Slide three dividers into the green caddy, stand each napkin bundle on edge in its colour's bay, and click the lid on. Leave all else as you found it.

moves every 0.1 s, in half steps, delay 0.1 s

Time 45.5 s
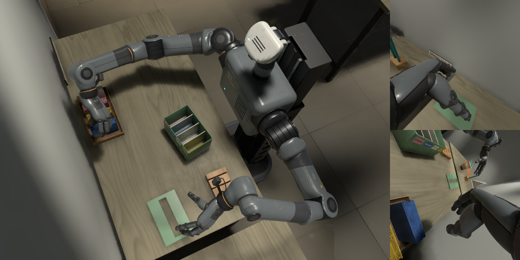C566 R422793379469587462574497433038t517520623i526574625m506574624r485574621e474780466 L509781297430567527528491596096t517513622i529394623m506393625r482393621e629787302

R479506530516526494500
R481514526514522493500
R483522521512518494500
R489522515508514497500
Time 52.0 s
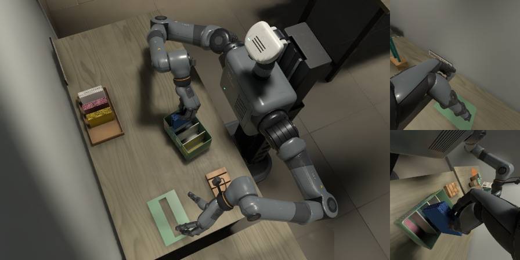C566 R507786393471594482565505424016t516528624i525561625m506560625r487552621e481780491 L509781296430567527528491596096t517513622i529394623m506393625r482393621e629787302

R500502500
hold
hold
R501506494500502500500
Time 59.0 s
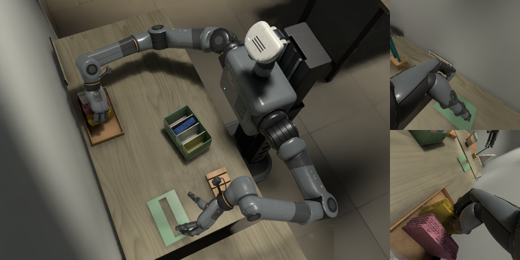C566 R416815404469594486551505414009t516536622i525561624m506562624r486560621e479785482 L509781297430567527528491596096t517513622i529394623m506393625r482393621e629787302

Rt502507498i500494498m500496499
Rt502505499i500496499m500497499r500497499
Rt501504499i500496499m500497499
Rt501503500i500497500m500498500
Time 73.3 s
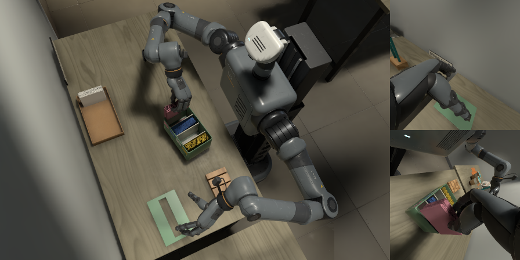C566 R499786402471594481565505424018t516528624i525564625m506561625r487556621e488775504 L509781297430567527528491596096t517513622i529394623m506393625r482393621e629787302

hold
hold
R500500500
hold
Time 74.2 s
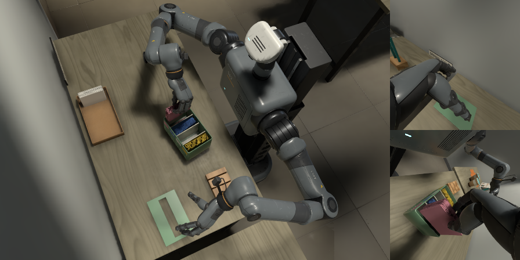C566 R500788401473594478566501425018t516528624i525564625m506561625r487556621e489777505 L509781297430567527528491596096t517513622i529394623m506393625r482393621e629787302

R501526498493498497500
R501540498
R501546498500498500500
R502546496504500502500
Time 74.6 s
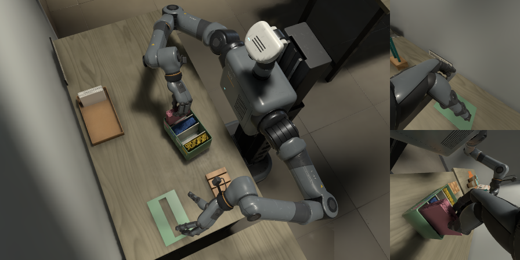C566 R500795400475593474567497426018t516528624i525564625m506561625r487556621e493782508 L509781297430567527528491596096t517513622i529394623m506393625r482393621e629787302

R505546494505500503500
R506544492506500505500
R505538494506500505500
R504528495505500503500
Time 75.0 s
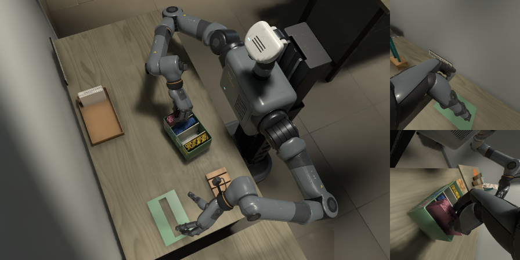C566 R500805399473594477567502426018t516528624i525564625m506561625r487556621e493784508 L509781297430567527528491596096t517513622i529394623m506393625r482393621e629787302

R503512495t501502500i500501500m500501500r500504500
R503500495t501498500i500504500m500506500r499509500
Rt501495500i501506500m500510500r499510500
Rt500495499i501506500m500509499r499509500
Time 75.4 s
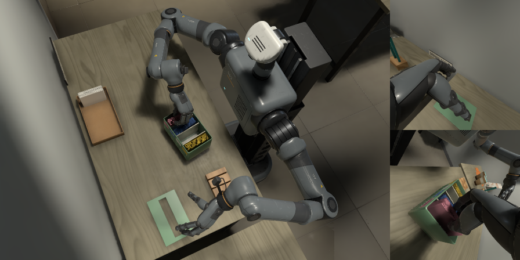C566 R501807398472594479567503426023t517526624i525567625m506564625r486561621e492785506 L509781297430567527528491596096t517513622i529394623m506393625r482393621e629787302

Rt500496499i500504500r499509500
hold
Rt500499500m500500499r500504500
Rm500499500
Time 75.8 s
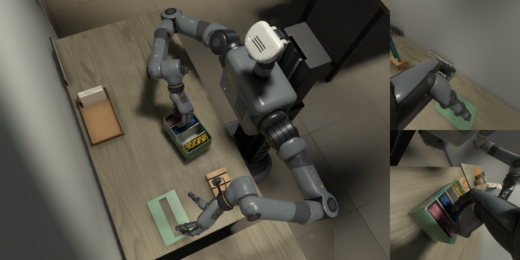C566 R501807398472594479567503426033t517522623i526571625m506572625r485571621e492785506 L509781297430567527528491596096t517513622i529394623m506393625r482393621e629787302

hold
R500498500
R497482501
R490466502t500498500i500502500m500503500r500503500
R467460509e495488502
R440464518500502500500i500502500e503492508
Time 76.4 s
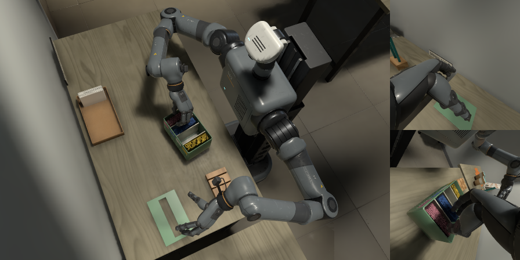C566 R500803398472594479567503426033t517522624i526572625m506571625r485572621e491783506 L509781297430567527528491596096t517513622i529394623m506393625r482393621e629787302

R417478525502504501500
R404494530502506501500t500499500
R399502530500506500500
R398502529500506500500
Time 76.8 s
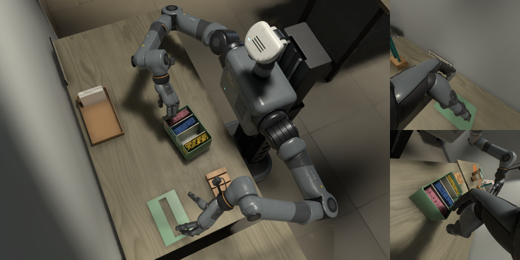C566 R484798403472594480565504424037t517520624i526574625m506574625r485574621e492782508 L509781297430567527528491596096t517513622i529394623m506393625r482393621e629787302

R398502529
R397500531502504501500
R399500530502506501500
R399500530501506503500
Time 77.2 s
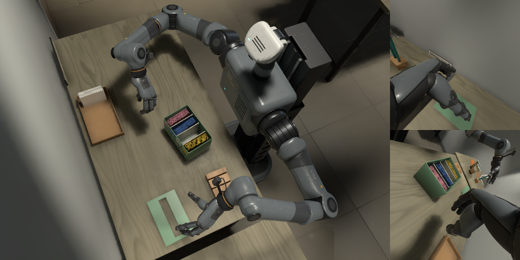C566 R461798410472594481563503422038t517520624i526574625m506574625r485574621e492781508 L509781297430567527528491596096t517513622i529394623m506393625r482393621e629787302

R399502530501506503500
R398502529
R398500529502504501500
R398500529502506501500
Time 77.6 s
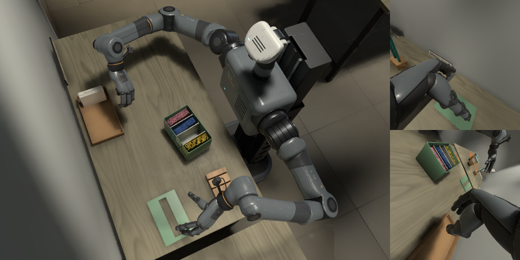C566 R439799417471594482560504420038t517520624i526574625m506574625r485574621e488780503 L509781297430567527528491596096t517513622i529394623m506393625r482393621e629787302

R400500528502506501500
R400500528501506503500
R403500527501506503500
R408500525
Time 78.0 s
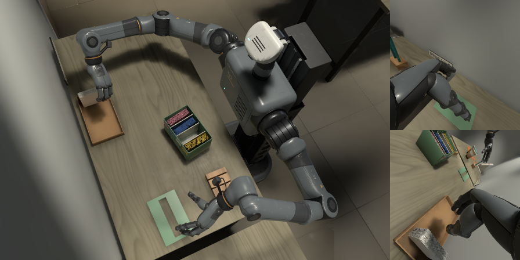C566 R417799423470594484557504418038t517520624i526574625m506574625r485574621e482777494 L509781297430567526528491596096t517513622i529394623m506393625r482393621e629787302

R426498520502504501500
R447498514
R462498511503502504500
R472498507
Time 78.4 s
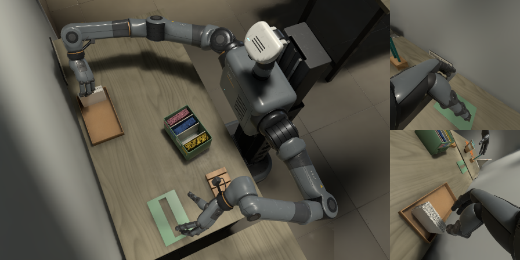C566 R401799428470594484555503416038t517520624i526574625m506574625r485574621e476772483 L509781296430567527527491596096t517513622i529394623m506393625r482393621e629787302

R485498504
R496500500500502500500
hold
R502500501
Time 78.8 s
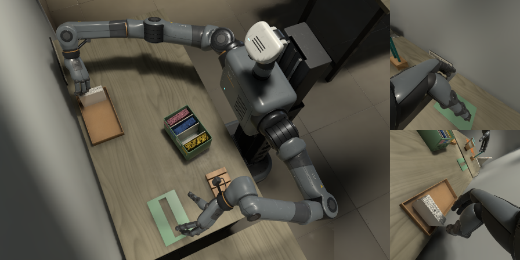C566 R397799429469594485554505416038t517520624i526574625m506574625r485574621e474770479 L509781296430567527528491596096t517513622i529394623m506393625r482393621e629787302

R502502501
R508512502
R517522501500502500500
R525536503500504500500
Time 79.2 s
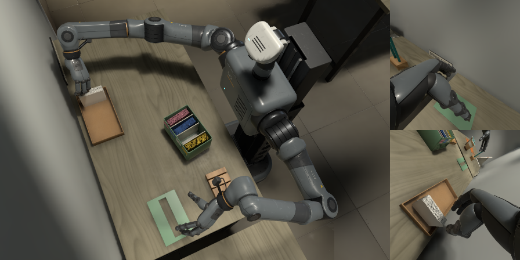C566 R398800429469594486554505416038t517520624i526574625m506574625r485574621e475771480 L509781296430567527528491596096t517513622i529394623m506393625r482393621e629787302

R529544505500504500500
R522548504
R515544505498502499500
R510536502
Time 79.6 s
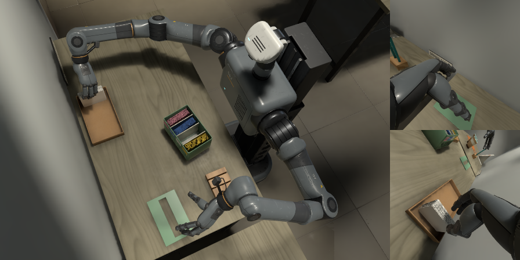C566 R403809430469594487552505415038t517520624i526574625m506574625r485574621e479777488 L509780297430567527528491596096t517513622i529394623m506393625r482393621e629787302

R506526501e507520503
R503514499
hold
hold
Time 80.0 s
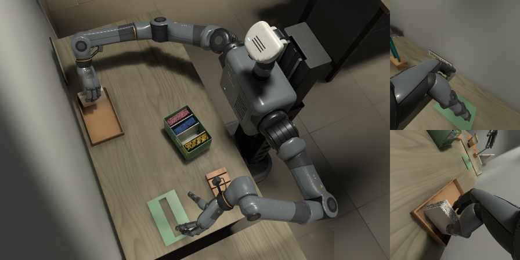C566 R405815430469594486551504414038t517520624i526574625m506574625r485574621e480781489 L509780297430567527528491596096t517513622i529394623m506393625r482393621e629787302

Rt500503500i500496500m500497500r500497500
Rt500509500i499494500m500492500r501491500
Rt500510500m500495500r501493500
Rt500504500i499494500m500495500r500494500
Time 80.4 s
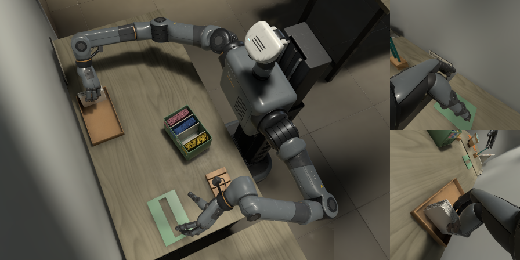C566 R405815430469594486551504414029t517524624i526570625m506569625r485569621e480781489 L509781297430567527528491596096t517513622i529394623m506393625r482393621e629787302

Rt500504500i500495500m500496500r500496500
Rt501505499i500495499m500498500r500494500
Rt502519494i499489496m500495498
Rt503530489i499482494m500491497r500495500
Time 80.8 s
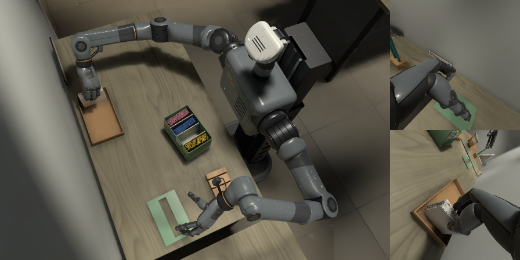C566 R405815430469594486551504414021t517528624i525566625m506565625r486563621e480781489 L509781297430567527528491596096t517513622i529394623m506393625r482393621e629787302

hold
Rt503521492i499487496m500493498
Rt503516494r500498500
Rt503511497i499491498m500495499r500497499
Rt503507498i499494498m500496499
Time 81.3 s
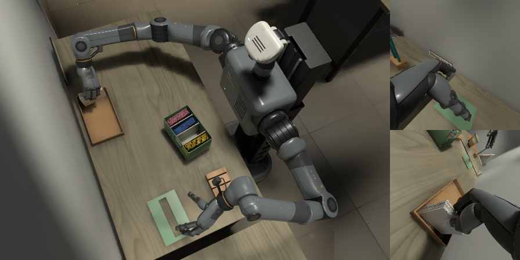C566 R405815430469594486551504414009t515536622i525561624m506562624r486560622e480781489 L509781297430567527528491596096t517513622i529394623m506393625r482393621e629787302

R500496500t502503499i500496499m500497499r500497499
R500482500t501503499i500496499m500498499r500497500
R499464502t501503500i500497500m500498500
R500440500t501503500m500499500
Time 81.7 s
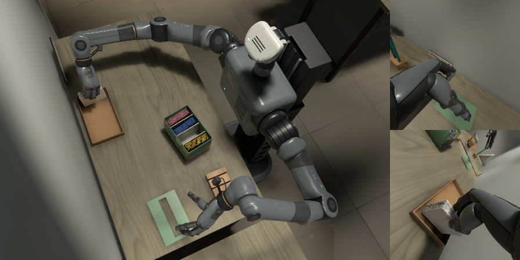C566 R405812430469594486551504414014t516532623i525562624m506562624r487557621e480781489 L509781297430567527528491596096t517513622i529394623m506393625r482393621e629787302

R503420499t501503500i500497500
R509406495
R521404492t501504499i500497499
R550426479502498501500
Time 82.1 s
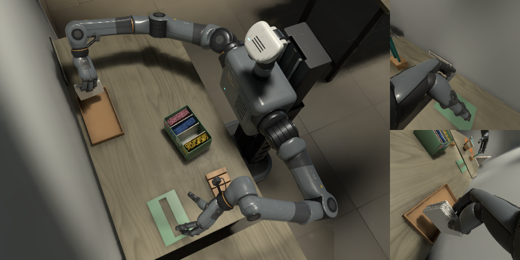C566 R406794430469594486551504414016t516529624i525563625m506562625r487556621e479774489 L509781297430567527528491596096t517513622i529394623m506393625r482393621e629787302

R575454467500496500500r500499500
R592480460500494500500
R595494459t500504499
R598500458498496499500m500499500
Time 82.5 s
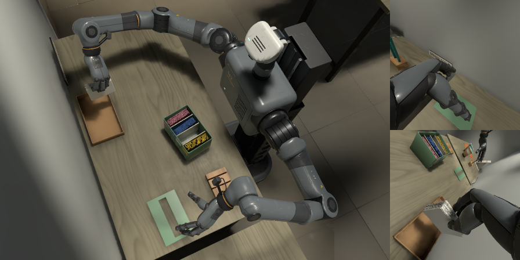C566 R422786422468594486554506416017t516529624i525562625m506562624r487556621e481772495 L509781297430567527528491596096t517513622i529394623m506393625r482393621e629787302

R598500458499494497500e517520521
R598500456499494497500
R597500455498494499500
R598500458
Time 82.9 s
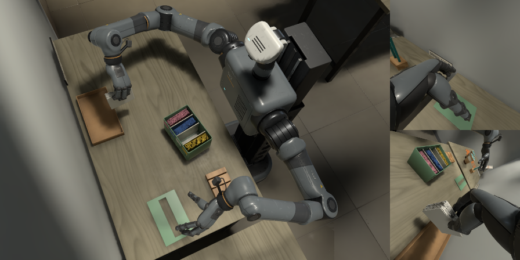C566 R443786413469594485557505418017t516529624i525562625m506562625r487556621e485775500 L509781297430567527528491596096t517513622i529394623m506393625r482393621e629787302

R598500458499496497500
R598500458499494497500
R596498457500494500500
R596498457500494500500
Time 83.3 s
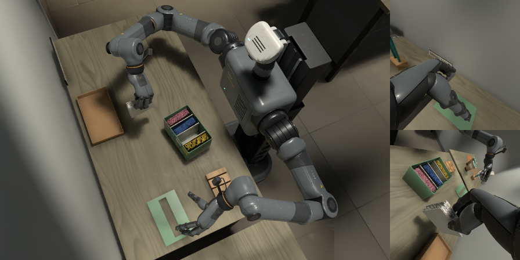C566 R465786404470594484559505420017t516529624i525562625m506562625r487556621e486776502 L509781297430567527528491596096t517513622i529394623m506393625r482393621e629787302

R598498458
R598498458498496499500
R597498460498494499500
R596500457498494499500e476504453
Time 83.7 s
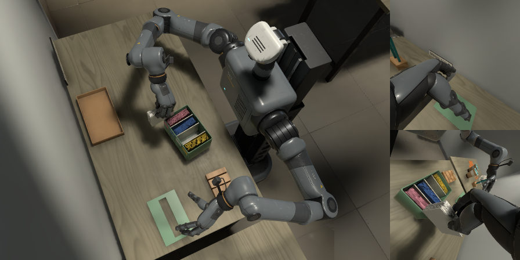C566 R486785394470594483562505422017t516529624i525562625m506562625r487556621e483776497 L509781297430567527528491596096t517513622i529394623m506393625r482393621e629787302

R595500459501494498500
R587500462
R575500467500496500500
R558502477
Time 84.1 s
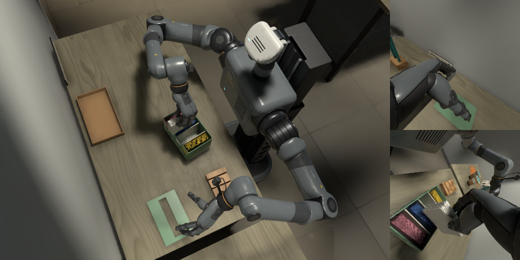C566 R505786385471594482564506424017t516529624i525562625m506562625r487556621e477775486 L509781296430567527527491596096t517513622i529394623m506393625r482393621e629787302

R541504484498498499500
R522506491498498499500
R508510497
hold
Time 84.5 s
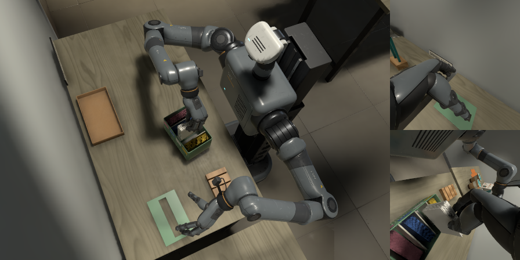C566 R513787382471594481566505425017t516529624i525562625m506562625r487556621e475774479 L509781296430567527528491596096t517513622i529394623m506393625r482393621e629787302

hold
hold
hold
R504510497501502503500
R508520497502504505500
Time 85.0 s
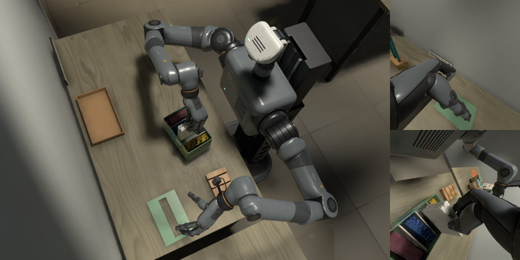C566 R513787382471594481566505425017t516529624i525562625m506562625r487556621e475774479 L509781297430567527528491596096t517513622i529394623m506393625r482393621e629787302

R508532497
R503542499
R502546501
R500546500
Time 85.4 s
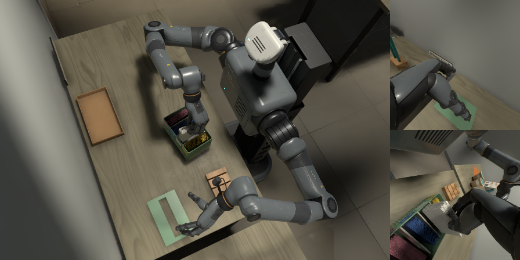C566 R514794381469593483564507424017t516529624i525562625m506562625r487556621e475776479 L509781296430567527528491596096t517513622i529394623m506393625r482393621e629787302

R500548500
R500548500
R500540500
R500528500i500498500
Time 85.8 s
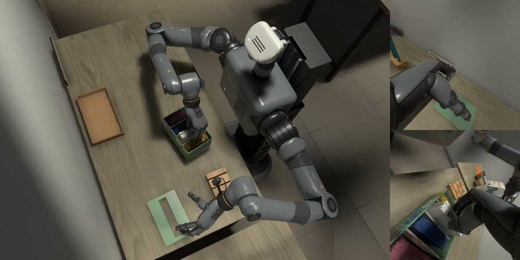C566 R514805381469593483564507424017t516529624i525562625m506562625r487556621e477781482 L509781296430567527528491596096t517513622i529394623m506393625r482393621e629787302

R502516501t501502500i500501500m500502500r500503500
Rt501497500i500505500m500506500r499509500
Rt501494500i501507500m500509500r499510499
Ri501507499r499509499
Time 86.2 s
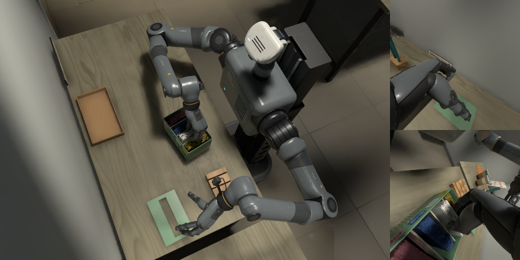C566 R514809381469593483564507424020t516527624i525564625m506564625r486559621e478783483 L509781297430567527528491596096t517513622i529394623m506393625r482393621e629787302

Rt500496499i501507500r499508500
Ri501507500
R500500500t500499500
Ri500501500
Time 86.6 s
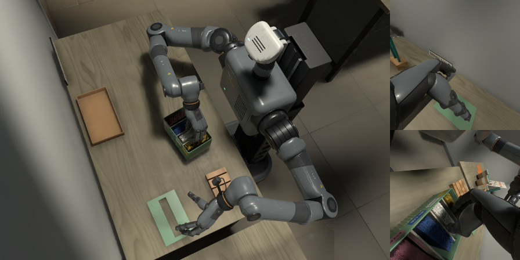C566 R514809381469593483564507424033t517522624i526572625m506571625r485570621e478783483 L509781297430567527528491596096t517513622i529394623m506393625r482393621e629787302

Rt500501500i500498500
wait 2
Lm500501500
Lm500515500r501508501
Lm500547486r503537497
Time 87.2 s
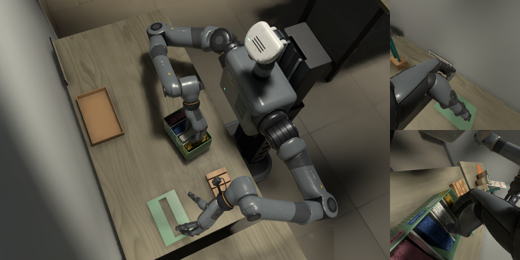C566 R514809381469593483564507424032t517523624i526571625m506571625r485571621e478783483 L509781296430567527528491596096t517513622i529394623m506394625r482393621e629787302

Li500501500m500556466r505563472
Lm500545454r504557453
Lm500520463r502531450
Lm500506481r500507470
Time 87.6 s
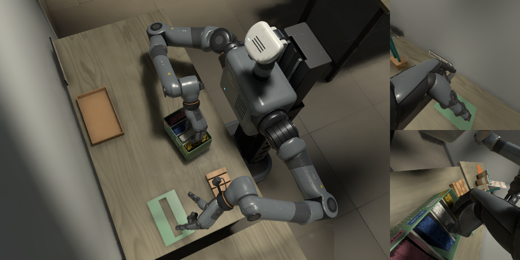C566 R514809381469593483564507424032t517523624i526571625m506571625r485571621e478783483 L509781297430567527528491596072t517513622i529395624m506453587r487458588e629787302

Lr500499489
Lm500501498r500499496
R500492500 L497502501498502499500t500495502i499510502
R499476502 L491508500495506496500t500489502i498516500
